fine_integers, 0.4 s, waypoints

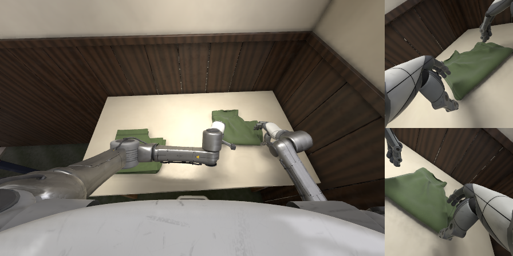R 503 -371 92, 13 8 -99, 99 8 13, 77, tips 11 4 134, 25 97 136, 7 97 136, -12 98 132. L 494 -146 103, 10 -12 -99, -95 28 -13, 77, tips 11 -4 134, 25 -98 135, 6 -97 135, -11 -98 131. Base. Camera 124 -2 762, 54 1 -84, 1 -100 0
50251,-37078,9187,20962,22761,2247,7672,1103,425,13364,2488,9715,13551,659,9720,13553,-1173,9774,13170,49397,-14599,10289,-18619,25034,-2415,7696,1102,-442,13402,2526,-9790,13505,648,-9727,13541,-1111,-9767,13099,0,0,0

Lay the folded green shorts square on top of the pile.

50941,-36770,6299,21502,22779,1920,7670,1088,512,13355,2483,9669,13545,653,9686,13556,-1167,9727,13165,51128,-16877,6325,-21458,22894,-1943,7722,1144,-417,13404,2525,-9807,13504,646,-9721,13539,-1109,-9742,13096,22,3,0
